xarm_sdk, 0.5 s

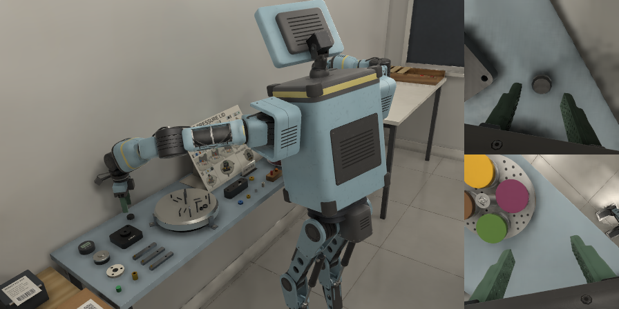R 466 -482 200, -4 -9 -100, -94 34 0, 72. L 414 675 65, -1 0 -100, 86 -51 -1, 50. Base. Camera -953 1033 895, 76 -49 -43, -57 -82 -7
right.set_servo_cartesian([465.6, -482.1, 200.0, 179.8, -5.6, -109.7])
right.set_gripper_position(555)
left.set_servo_cartesian([413.8, 675.4, 64.6, -179.5, 0.2, 59.4])
left.set_gripper_position(389)
base.move(0.0, 0.0, 0.0)

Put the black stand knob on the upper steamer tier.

right.set_servo_cartesian([465.4, -482.2, 200.2, 179.8, -5.6, -109.7])
left.set_servo_cartesian([413.3, 672.9, 43.8, -179.6, 0.0, 59.3])
